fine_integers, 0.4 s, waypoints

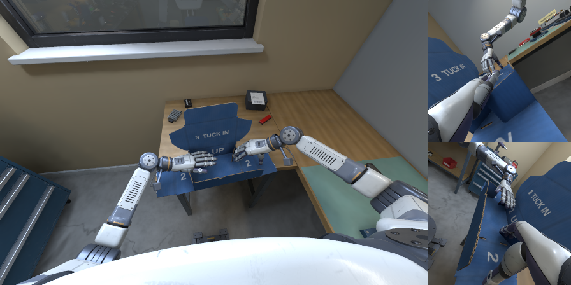R 467 -209 894, 3 13 -99, 23 97 13, 96, tips 15 -12 123, 21 106 124, 4 106 125, -13 107 122, -28 104 102. L 449 26 865, 0 -47 -88, -14 88 -46, 30, tips 56 -104 74, 27 -144 96, 5 -154 102, -18 -144 98, -40 -123 85. Base. Head -7 52. Camera 121 -9 1501, 61 -7 -79, -12 -99 0
46704,-20857,89377,3590,30975,2017,9600,1513,-1235,12297,2134,10582,12419,419,10579,12521,-1268,10683,12163,-2814,10439,10221,44854,2554,86458,2074,-30075,7439,2959,5570,-10427,7389,2711,-14416,9644,490,-15355,10185,-1753,-14431,9798,-3979,-12276,8499,0,0,0,-1170,9088

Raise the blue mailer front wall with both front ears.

46369,-17677,89287,5281,30671,2177,9600,1509,-1173,12313,2161,10546,12391,443,10665,12500,-1277,10635,12150,-2816,10434,10224,44553,2557,85094,2198,-29898,7485,3072,5808,-10307,7396,2714,-14442,9667,439,-15333,10212,-1760,-14448,9781,-4023,-12163,8664,4,-1,0,-1173,9083
